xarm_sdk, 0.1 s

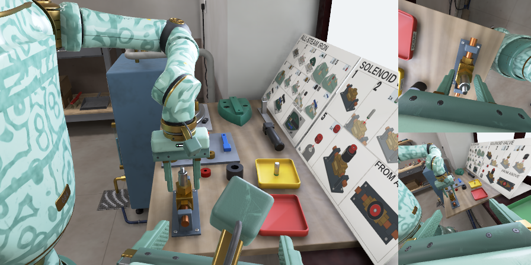R 435 -249 236, 17 92 -36, 98 -20 -4, 110. L 376 71 77, -1 -1 -100, -100 -8 1, 45. Camera 421 -467 465, -1 90 -45, 100 -1 -5
right.set_servo_cartesian([434.6, -248.5, 235.9, -174.0, -68.6, 72.9])
right.set_gripper_position(850)
left.set_servo_cartesian([376.3, 71.3, 76.8, 179.4, -0.3, -85.3])
left.set_gripper_position(349)

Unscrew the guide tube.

right.set_servo_cartesian([434.5, -248.6, 235.9, -174.1, -68.6, 73.0])
left.set_servo_cartesian([376.8, 71.1, 76.4, 179.3, -0.3, -98.8])
left.set_gripper_position(40)
